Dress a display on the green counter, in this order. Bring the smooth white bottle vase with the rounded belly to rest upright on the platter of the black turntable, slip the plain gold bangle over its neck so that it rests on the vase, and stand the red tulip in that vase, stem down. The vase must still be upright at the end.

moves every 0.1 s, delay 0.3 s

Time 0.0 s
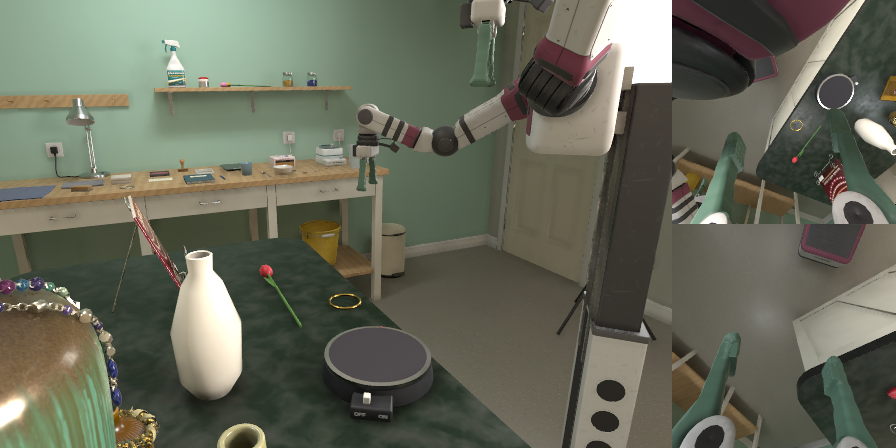C517 R525575593500600500462500407100e578537569 L565501450500600500462500407100e582455393

hold
L498500500
L492498501502500503500
L481496502504499507500
L467494502506498510500
L454491502508497513500
L441487500510495517500
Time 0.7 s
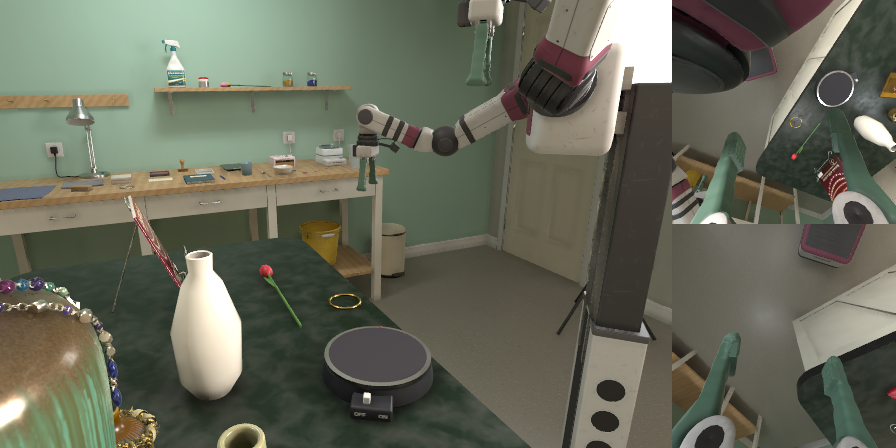C517 R525575593500600500462500407100e578537569 L562501450497600502462501407100e582456393

L430483497512492520500
L422481492513489521500
L415481485512486520500
L411484476512482519500e476526501
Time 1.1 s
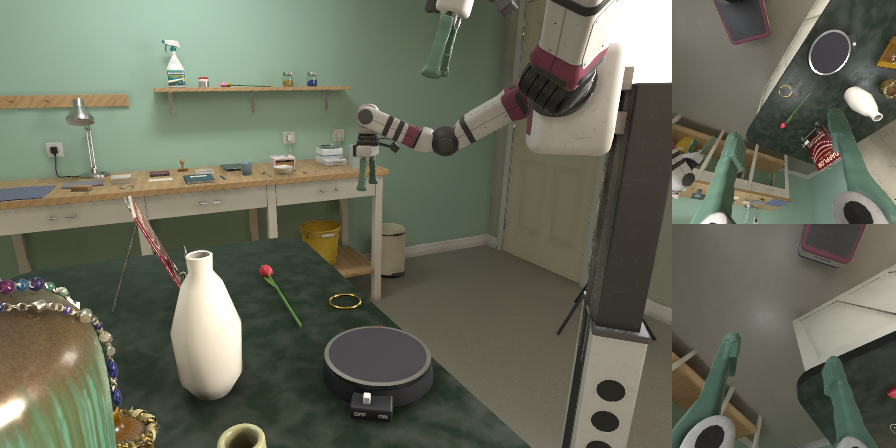C517 R525575593500600500462500407100e578537569 L536495450471594517469507405100e572465390

L411491467510478517500e470534503
L412502459509476514500e468536507
L417516453506474510500e471535511
L426531450503474505500
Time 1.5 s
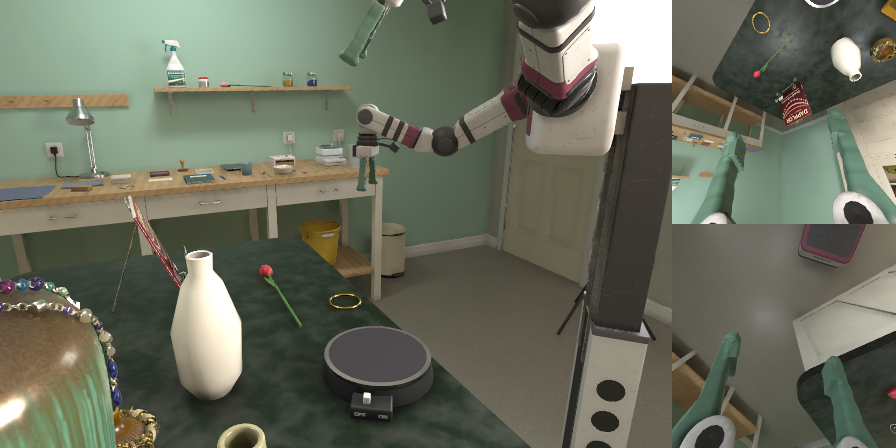C517 R525575593500600500462500407100e578537569 L498489440443580521491519402100e560479390

L438545451501474500500
L451556454498476496500
L464562461496479493500
L477565469494482491500
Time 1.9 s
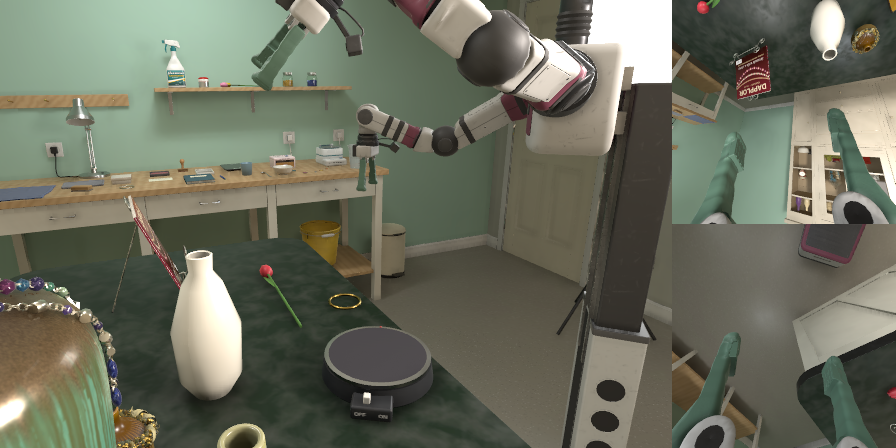C517 R524575593500600500462500407100e578537569 L466502419434575503526526407100e547494397

L487563476493485490500
L494557483493489490500
L500548489493492491500
L503536493494494492500
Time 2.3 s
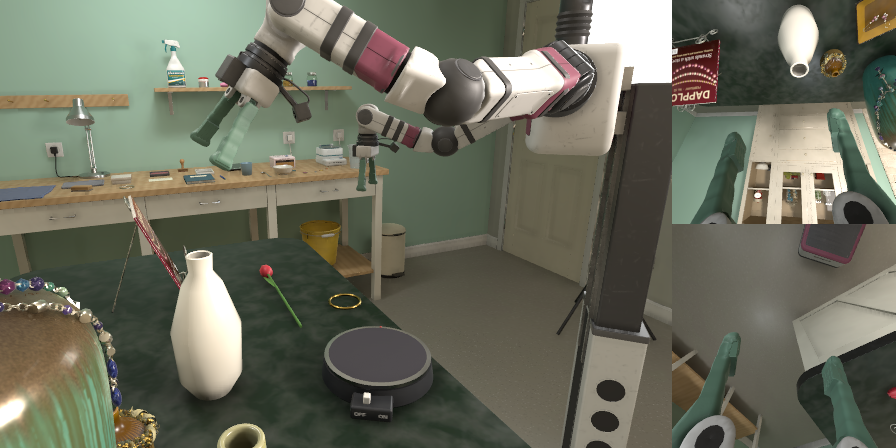C517 R524575593500600500462500407100e578537569 L454527406445582484550517415100e540503404

L503524496496496494500
L502512498
hold
hold
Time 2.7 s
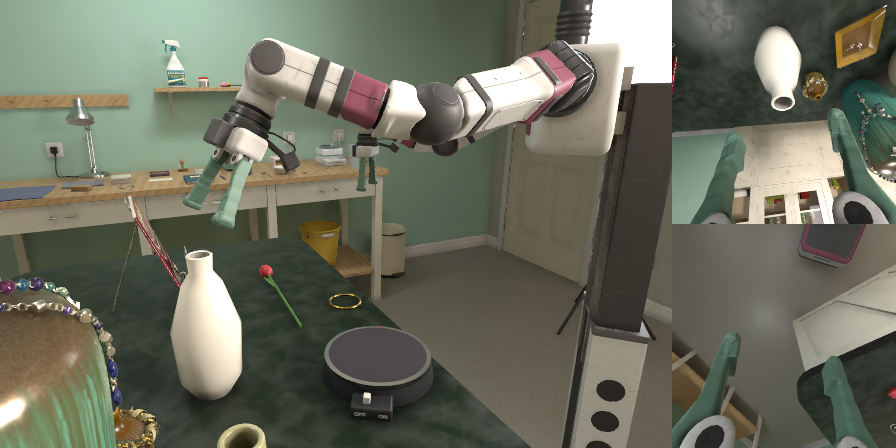C517 R524575593500600500462500407100e578537569 L454547401460587470561501421100e535511412

hold
hold
L496514497500500500460
L492528494500500500460
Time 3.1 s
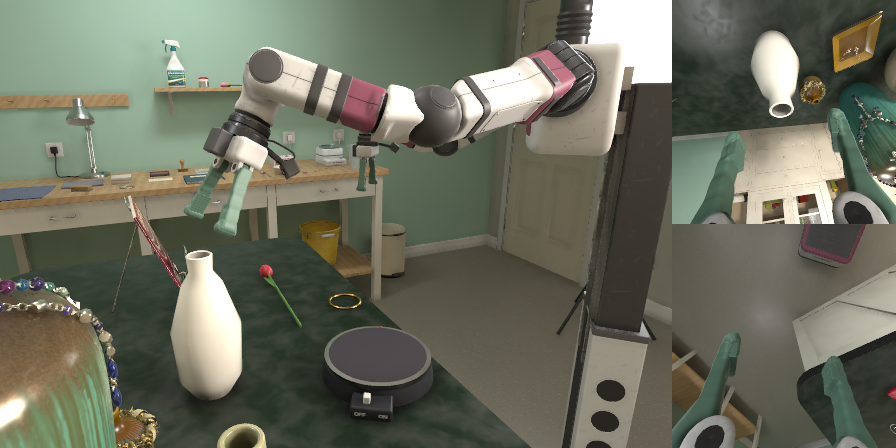C517 R525575593500600500462500407100e578537569 L454548401460587470561500421100e535511412

L491532494500500500460
L492529495
L494520496499500500460
L497511498500500500467
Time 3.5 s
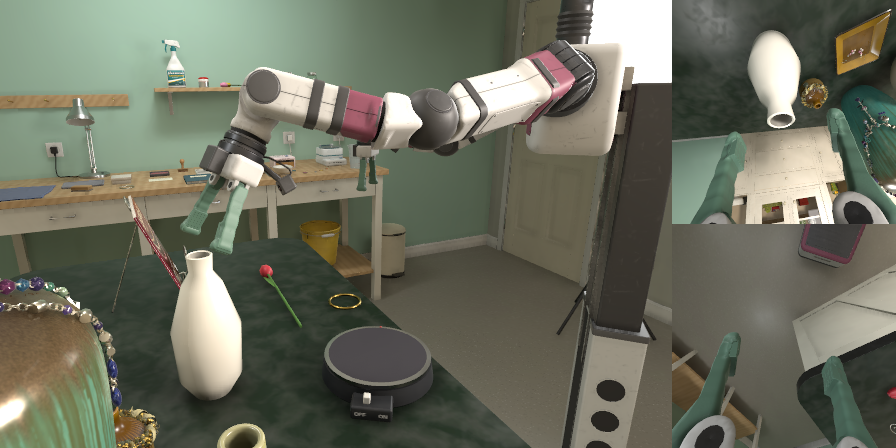C517 R525575593500600500462500407100e578537569 L452557399461587470561500421093e534513415

L499504499
hold
hold
L500500500500500500460
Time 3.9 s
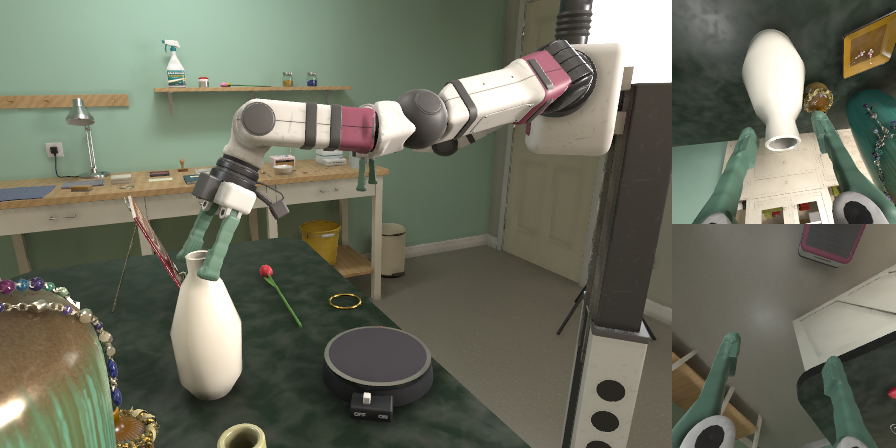C517 R524575593500600500462500407100e578537569 L450564398461587470561500421058e532512418

L500500500500500500460
L500500500500500500460
L501500500500500500460
hold
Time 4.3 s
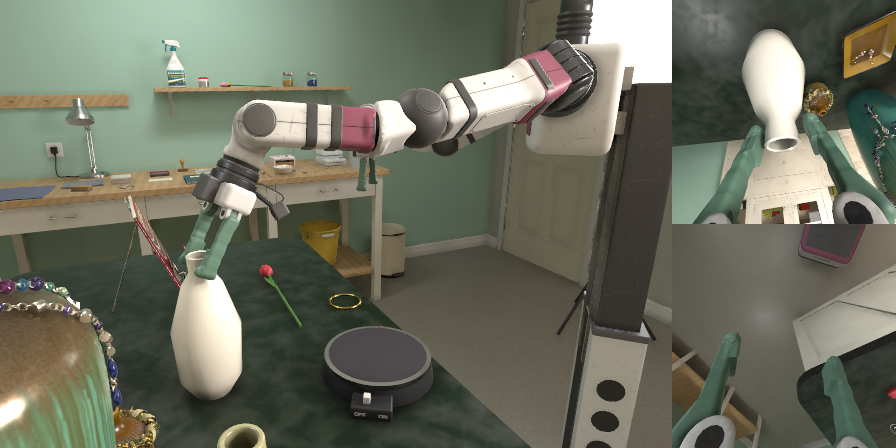C517 R525575593500600500462500407100e578537569 L450564398461587470561500421040e532512418

hold
L500499500
L500496500
L500492500
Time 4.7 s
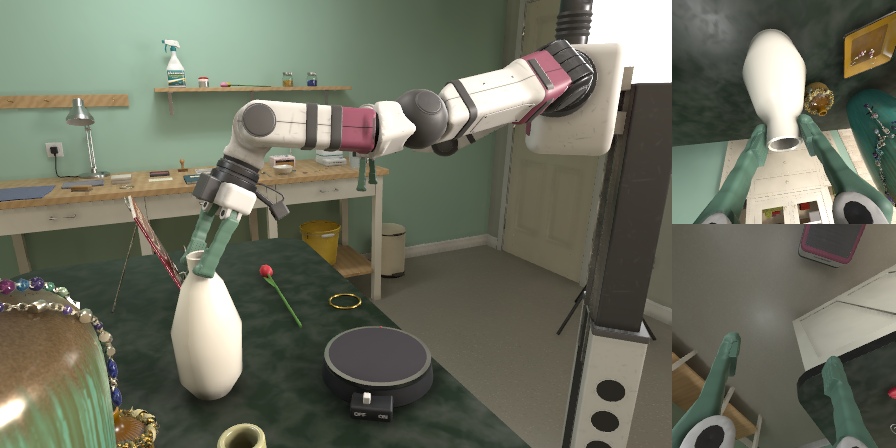C517 R524575593500600500462500407100e578537569 L450564398461587470561500421034e532513418

L500483500
L501476501
L503473501
L503475501
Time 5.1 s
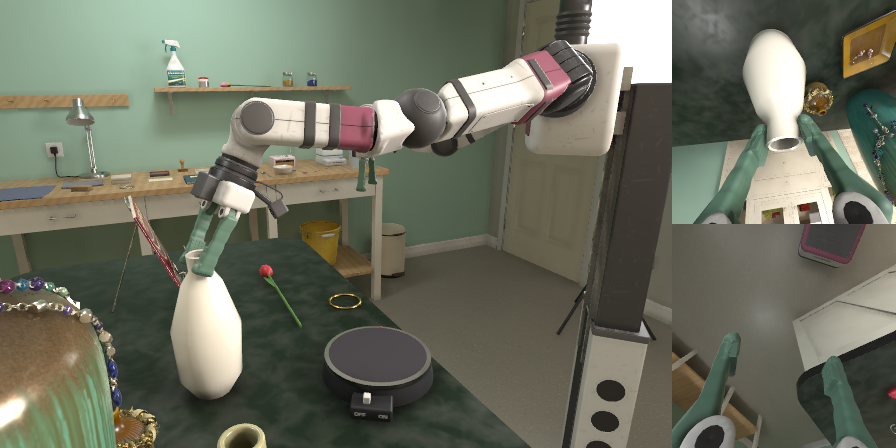C517 R524575593500600500462500407100e578537569 L450562398461587470561500421033e532512418

L501484501
hold
hold
hold
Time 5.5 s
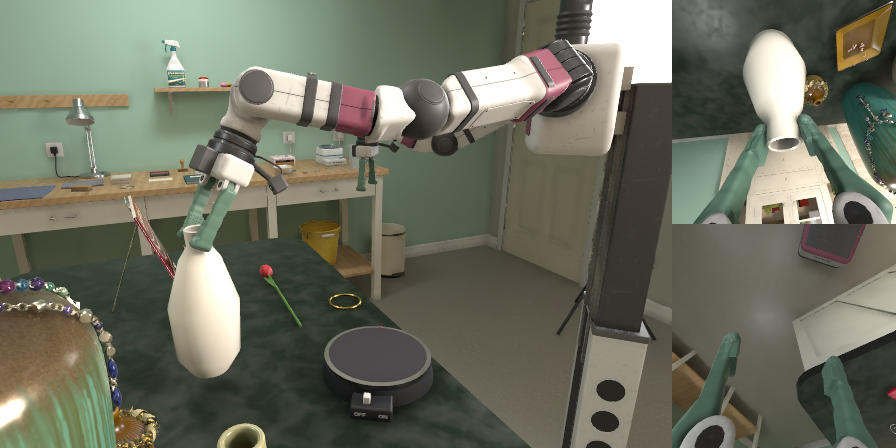C517 R524575593500600500462500407100e578537569 L450552398461587470561500421033e532508417

L502497501
hold
L507495502500499501500
L514491502500497501500
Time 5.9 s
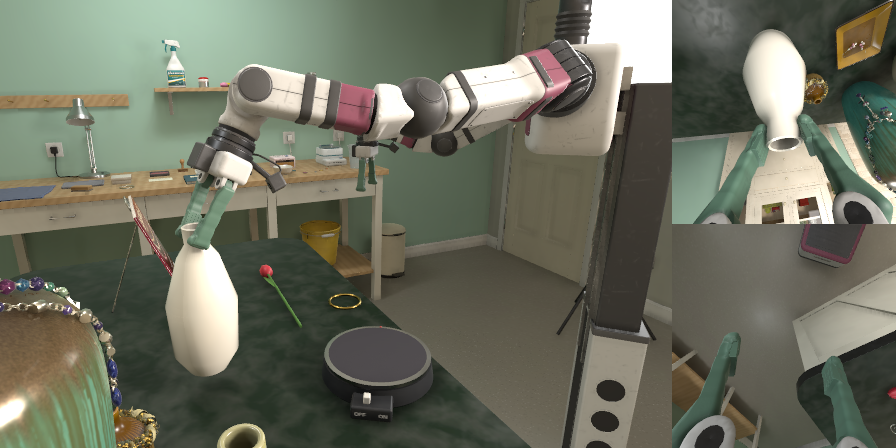C517 R524575593500600500462500407100e578537569 L449553398461587470561500421033e532508417

L523488503499495500500
L533487505500493500500
L540488506500491500500
L544490506500490499500
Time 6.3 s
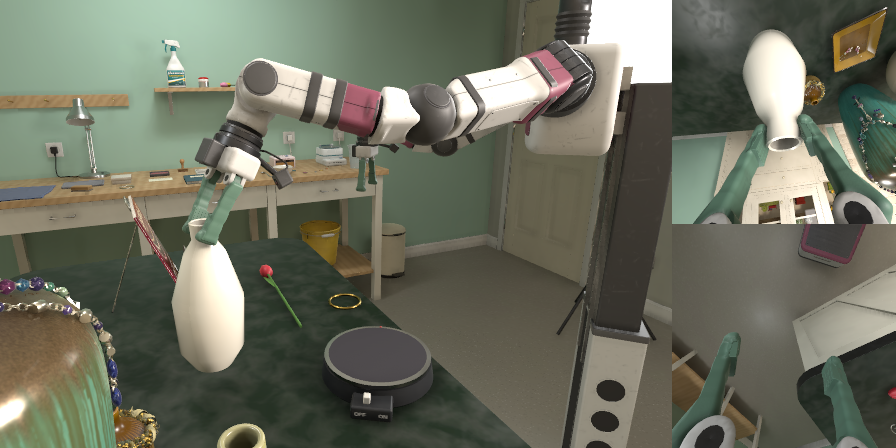C517 R524575593500600500462500407100e578537569 L453551398461587468564500423033e534511414

L545492506501490499500
L545495507501490499500
L545497507500490499500
L545498506500490499500
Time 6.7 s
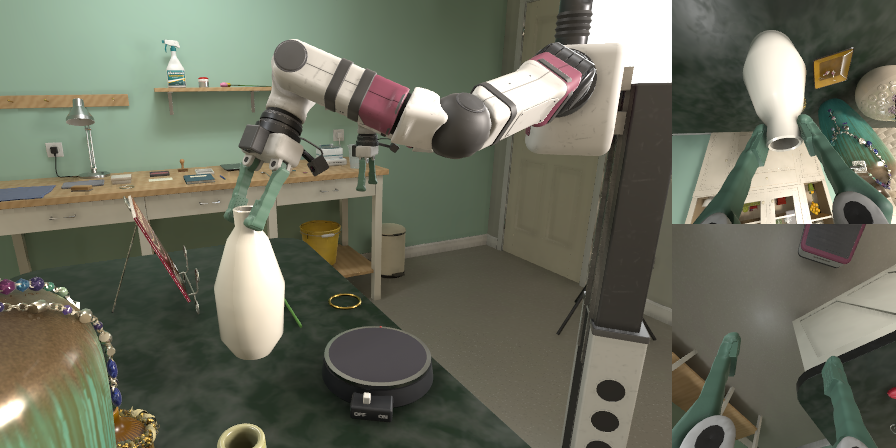C517 R524575593500600500462500407100e578537569 L470547400466586463573500432033e543514403

L545498506500490499500
L545499506500490499500
L545500506500490499500
L544501506500490500500
